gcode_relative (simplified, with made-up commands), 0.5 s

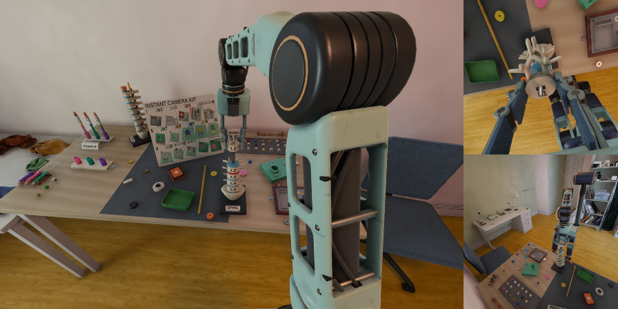R 524 117 332, -1 -1 -100, -4 -100 1, 44. Base. Camera 6 133 703, 77 -2 -63, -2 -100 0

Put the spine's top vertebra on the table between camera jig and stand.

G91 G1 X0.8 Y0.4 Z88.2 A0.0 B0.0 C0.0 S36.7
